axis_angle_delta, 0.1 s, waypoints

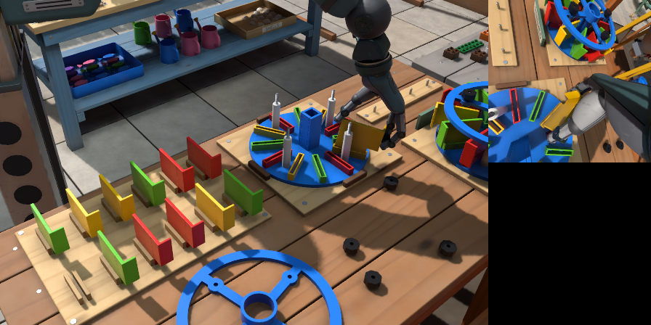R 596 -423 79, -34 16 -93, 79 -49 -38, 88, tips 16 -6 124, 21 99 126, 4 96 125. Base. Camera 128 -1149 680, 22 74 -64, 96 -29 0

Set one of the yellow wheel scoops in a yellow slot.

position: 0.1 0.0 -0.2; rotation: 0.20 0.70 0.68 0.8; gripper: 7.4; thumb: 0.2 2.4 0.2; index: -0.1 -0.8 0.1; middle: 0.0 -0.1 0.0
base: 0.0 0.0 0.0
